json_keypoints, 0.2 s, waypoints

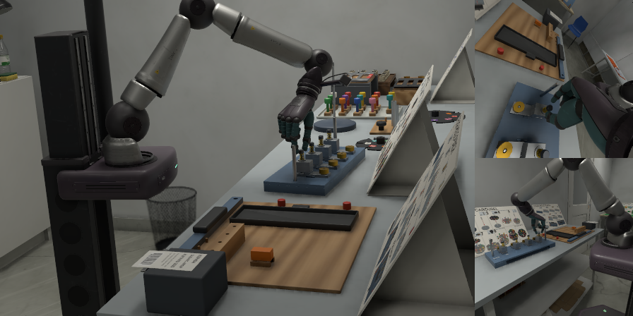R 511 45 106, -1 -3 -100, -49 -87 3, 12, tips 15 28 124, 15 66 125, 6 44 73, -10 41 66, -22 39 59. Base. Camera 717 -1793 568, -19 95 -25, 98 18 -6
{"arm": {"points": [512.4, 48.9, 225.5, 518.6, 59.2, 105.1, 503.2, 31.4, 106.1], "thumb": [15.3, 27.8, 124.1], "index": [15.1, 65.6, 125.5], "middle": [6.1, 43.6, 72.6], "ring": [-9.7, 40.5, 65.6], "little": [-21.6, 38.7, 59.5]}, "base": [0.0, 0.0, 0.000]}

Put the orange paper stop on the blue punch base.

{"arm": {"points": [505.8, 49.9, 250.8, 512.1, 60.3, 130.4, 496.5, 32.3, 131.4], "thumb": [15.4, 27.9, 124.1], "index": [14.9, 65.1, 125.4], "middle": [6.1, 43.6, 74.6], "ring": [-9.7, 40.5, 66.4], "little": [-21.4, 38.6, 59.8]}, "base": [0.1, 0.0, 0.000]}
